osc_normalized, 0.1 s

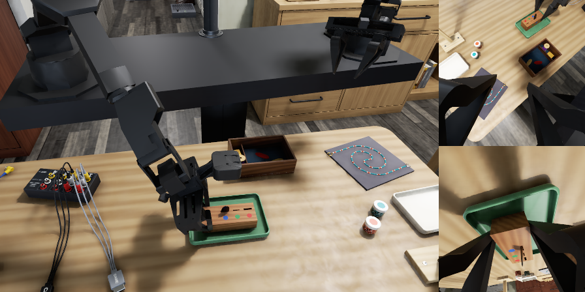R 509 -171 25, 4 40 -91, -99 13 1, 43. L 352 175 231, 36 -37 -86, -83 -54 -11, 45. Camera 840 -241 507, -73 20 -65, 25 97 1

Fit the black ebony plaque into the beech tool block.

[-0.003, -0.002, -0.012, -0.002, 0.004, 0.000, -0.74, 0.000, 0.000, 0.000, 0.000, 0.000, 0.000, -0.36]
